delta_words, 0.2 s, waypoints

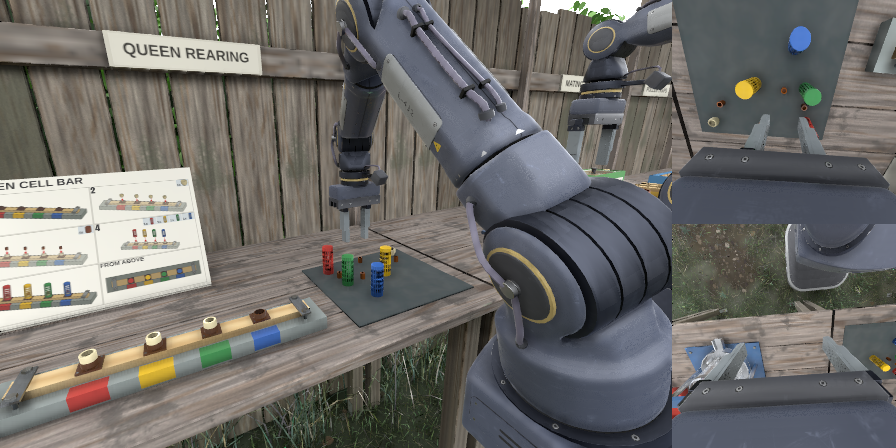R 528 74 674, 0 100 0, -89 0 -46, 110. L 39 237 709, 0 100 -1, -89 0 -47, 40. Base. Camera 339, -1 28 96, 100 3 0

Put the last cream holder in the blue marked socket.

R right 0 L right 66 up 2 away 74 ccw 1 B500500500
